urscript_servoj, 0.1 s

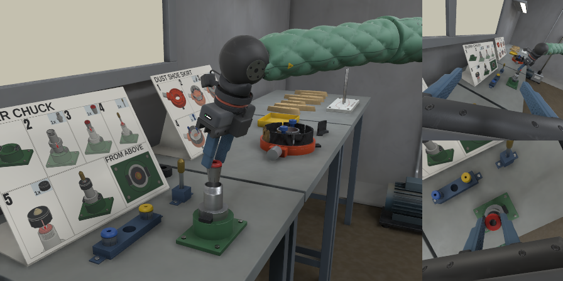R joints -19 115 39 137 -79 78 71, 545 -335 170, 32 -6 -95, -19 -98 0, 30. L joints 58 74 -24 131 -60 41 -9, 579 240 354, 42 -90 -14, -91 -42 3, 110. Torso joints 480. Base. Camera 169 312 429, 49 -82 -28, -86 -51 0
servoj([-0.3235, 1.9988, 0.6767, 2.3836, -1.3839, 1.3666, 1.2418]) # right
rq_move(185) # right
servoj([1.0138, 1.2860, -0.4146, 2.2818, -1.0440, 0.7078, -0.1533]) # left
rq_move(0) # left
set_torso([0.480])
set_base([0.000, 0.000, 0.0000])

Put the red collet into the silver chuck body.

servoj([-0.3338, 2.0013, 0.6693, 2.3872, -1.3979, 1.3543, 1.2486]) # right
rq_move(254) # right
